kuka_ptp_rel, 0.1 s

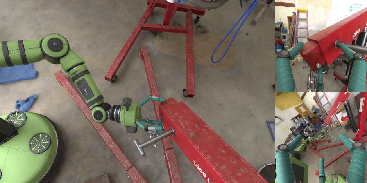R joints 55 34 -1 111 -72 78 -9, 449 -117 1170, 22 97 -7, 97 -23 -9, 102. L joints 56 75 -79 80 -41 -60 -20, 582 647 942, 73 63 27, 46 -74 48, 102. Torso joints 592. Camera 668 401 1550, -32 34 -88, 65 76 7

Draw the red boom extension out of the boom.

R: GRIP(102.0)
L: PTP_REL {A1 -0.03, A2 0.01, A3 0.00, A4 -0.01, A5 -0.05, A6 -0.01, A7 0.04}
L: GRIP(61.6)
